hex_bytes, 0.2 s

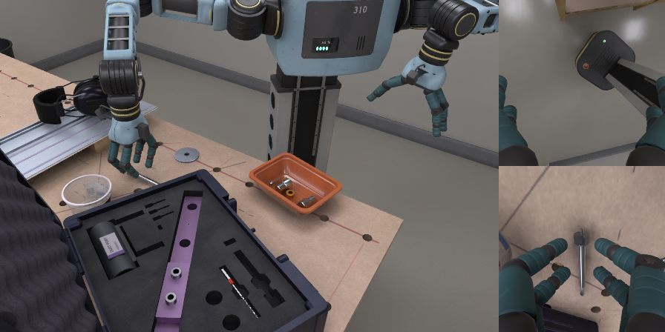R -252 570 746, 0 100 0, 50 1 87, 28, tips 19 -23 131, 19 21 131, -19 21 131, -19 -22 131. L 360 455 802, -16 99 3, -72 -14 68, 112, tips 19 82 121, 19 -82 121, -19 -82 121, -19 82 121. Camera 606, 1 60 80, 100 -2 0

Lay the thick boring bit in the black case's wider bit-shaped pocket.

7FD7FF848800800800BCC800800800800800800800800800800800800800800800800800800000800800800800800800800800800800800800
